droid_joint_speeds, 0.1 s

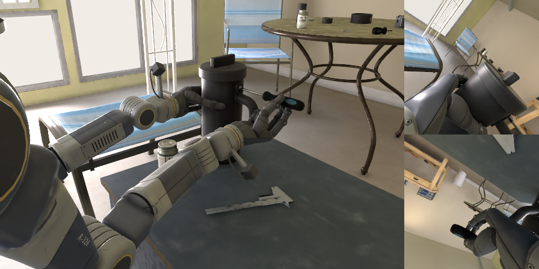R joints -38 36 22 54 50 29 125, 708 -48 216, 65 -17 74, 75 6 -65, 16, tips 16 30 124, 25 61 125, 6 60 125, -10 43 56, -22 42 51. L joints -16 24 17 81 -12 -20 91, 701 157 179, 81 -56 -13, -57 -82 1, 96, tips 15 15 121, 21 -109 122, 4 -110 123, -12 -109 121, -28 -106 101. Torso joints 224. Camera 95 -446 467, 61 67 -42, 74 -68 0

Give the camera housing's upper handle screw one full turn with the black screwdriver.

[-0.02, 0.05, 0.01, -0.05, 0.01, 0.02, -0.03, 1.00, 0.000, 0.000, 0.000, 0.000, 0.000, 0.000, 0.000, 0.000, 0.000, 0.000, 0.000, 0.000, 0.000, 0.000, 0.000, 0.00, 0.00, 0.00, 0.00, 0.00, 0.00, 0.00, 0.03, 0.000, -0.066, 0.007, 0.000, 0.014, -0.007, 0.000, -0.005, -0.018, 0.000, 0.019, 0.005, 0.000, 0.021, 0.014, 0.000]
